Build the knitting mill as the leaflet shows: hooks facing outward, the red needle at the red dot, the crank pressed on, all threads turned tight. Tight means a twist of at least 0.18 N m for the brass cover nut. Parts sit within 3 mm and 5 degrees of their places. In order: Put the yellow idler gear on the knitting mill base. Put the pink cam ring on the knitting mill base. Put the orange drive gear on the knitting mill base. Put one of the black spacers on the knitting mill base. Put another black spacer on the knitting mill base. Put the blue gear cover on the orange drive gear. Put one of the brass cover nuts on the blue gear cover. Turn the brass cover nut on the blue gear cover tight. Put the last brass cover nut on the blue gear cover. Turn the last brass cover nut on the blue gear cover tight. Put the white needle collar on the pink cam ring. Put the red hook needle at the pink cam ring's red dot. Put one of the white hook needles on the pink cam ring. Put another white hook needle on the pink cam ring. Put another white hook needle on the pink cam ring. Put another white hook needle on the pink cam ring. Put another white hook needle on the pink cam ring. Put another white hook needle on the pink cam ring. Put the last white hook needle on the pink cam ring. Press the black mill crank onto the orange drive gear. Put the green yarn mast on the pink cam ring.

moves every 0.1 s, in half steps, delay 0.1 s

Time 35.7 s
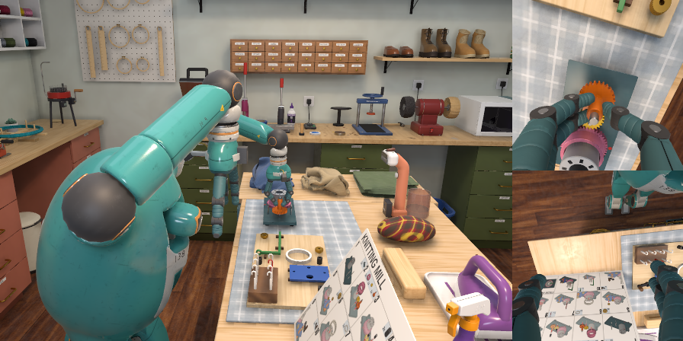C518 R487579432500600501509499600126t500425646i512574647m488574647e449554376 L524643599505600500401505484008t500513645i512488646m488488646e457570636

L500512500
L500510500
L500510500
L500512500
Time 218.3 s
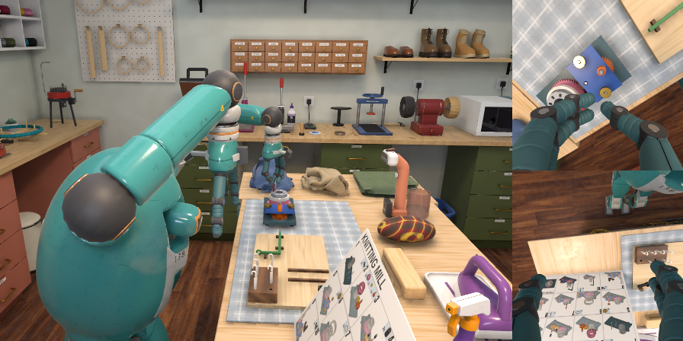C518 R487579432500600501509499600126t500425646i512574647m488574647e449554376 L518623599504600507433508426007t500512645i512489647m488489646e454569636

L495506392499482501500
L493508393499482501500
L495506392496480501500
L495506392496480501500
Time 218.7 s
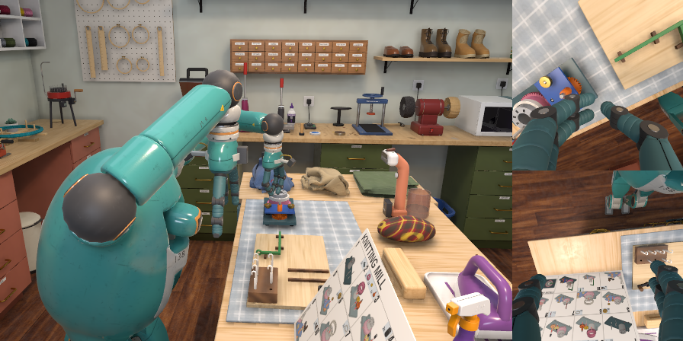C518 R487579432500600501509499600126t500425646i512574647m488574647e449554376 L517624574502600506443506418007t500512645i512489647m488488646e472576630

L493508393499482501500e584520447
L493508391497482500500
L495506392497480500500
L495506395497480500500
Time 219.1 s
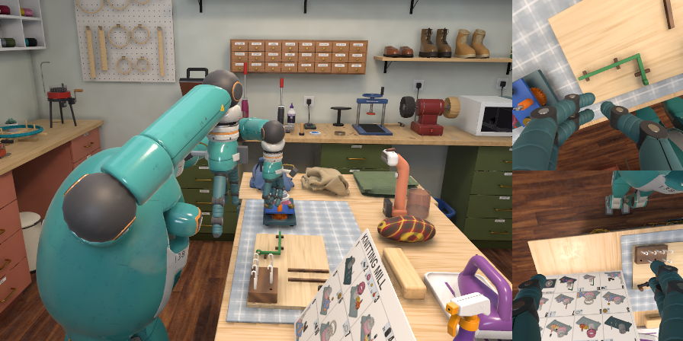C518 R487579432500600501509499600126t500425646i512574647m488574647e449554376 L516626550501600505456505411007t500512645i512489647m488488646e491580617

L495508392497482500500
L493508391497482500500e560502411
L493506391496482501500e549482411
L495506392496482501500e540480410
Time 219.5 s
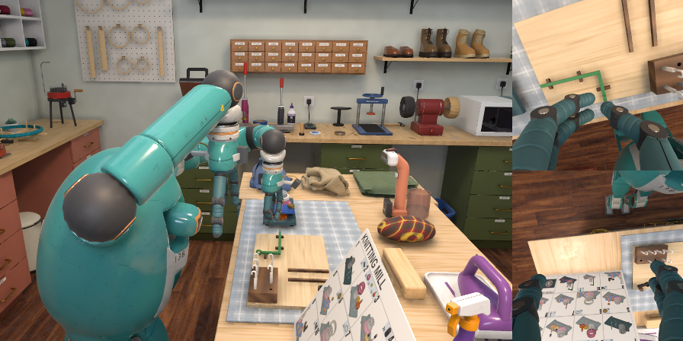C518 R487579432500600501509499600126t500425646i512574647m488574647e449554376 L515627526500600503468503405007t500512645i512489647m488488646e504580597

L493508393497482500500
L493506393497480500500
L495506392497480500500
L495506392496482498500
